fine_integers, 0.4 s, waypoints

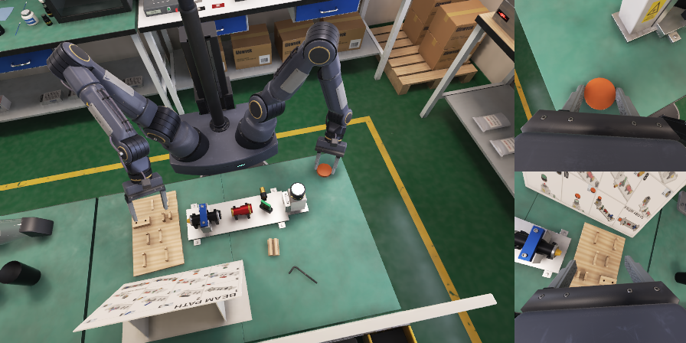R 392 -260 175, 54 -10 -84, 37 -87 34, 90. L 280 388 23, 49 -29 -82, -51 -86 0, 58. Base. Camera 820 74 1049, -50 4 -87, 18 98 -6
39170,-25961,17460,27223,6703,7604,9032,28001,38846,2328,27576,-7482,8619,5821,0,0,0

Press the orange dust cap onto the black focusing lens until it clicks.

39148,-25967,17469,27228,6702,7608,9032,33118,32298,15402,26415,-9913,8081,4844,-6,6,2
